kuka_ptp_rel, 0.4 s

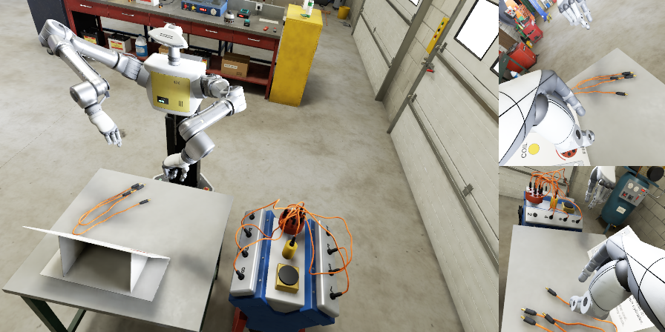R joints 122 62 -110 113 126 -32 7, 600 -80 344, -15 9 -99, 59 80 -1, 15, tips 15 29 134, 16 73 135, 7 47 80, -11 43 71. L joints 104 51 -95 55 147 -80 -68, 739 237 343, -3 3 -100, -1 100 4, 15, tips 15 -28 135, 16 -73 135, 7 -47 80, -11 -43 71. Torso joints 771. Base. Camera 1549 527 1200, -75 -1 -66, -14 98 14

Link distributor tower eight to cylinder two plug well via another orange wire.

R: PTP_REL {A1 -1.28, A2 -0.83, A3 -1.92, A4 1.33, A5 -2.77, A6 3.28, A7 1.31}
R: GRIP(14.9)
L: PTP_REL {A1 -0.06, A2 -0.01, A3 0.03, A4 -0.14, A5 0.01, A6 -0.09, A7 -0.09}
L: GRIP(15.6)
